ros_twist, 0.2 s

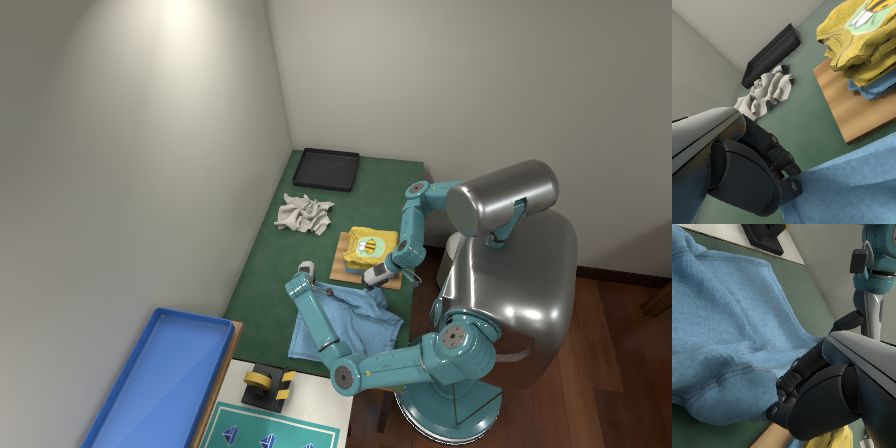R 358 8 81, 6 -15 -99, 82 57 -4, 0, tips 15 42 122, 21 55 125, 4 52 123. L 576 68 57, 6 -10 -99, -49 87 -11, 0, tips 16 -42 123, 22 -54 125, 4 -55 124. Base. Camera 168 592 1195, 30 -54 -78, -90 -42 -5

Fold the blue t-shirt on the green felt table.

right_twist: {linear: {x: 0.020, y: -0.068, z: -0.028}, angular: {x: -0.05, y: -0.18, z: -0.25}}
right_gripper: {position: 0.000}
right_thumb: {thumb_x: 0.000, thumb_y: 0.000, thumb_z: 0.000}
right_index: {index_x: 0.000, index_y: 0.000, index_z: 0.000}
right_middle: {middle_x: 0.000, middle_y: 0.000, middle_z: 0.000}
left_twist: {linear: {x: 0.011, y: -0.030, z: -0.026}, angular: {x: 0.11, y: 0.10, z: 0.00}}
left_gripper: {position: 0.000}
left_thumb: {thumb_x: 0.000, thumb_y: 0.000, thumb_z: 0.000}
left_index: {index_x: 0.000, index_y: 0.000, index_z: 0.000}
left_middle: {middle_x: 0.000, middle_y: 0.000, middle_z: 0.000}
cmd_vel: {linear: {x: 0.000, y: 0.000}, angular: {z: 0.00}}
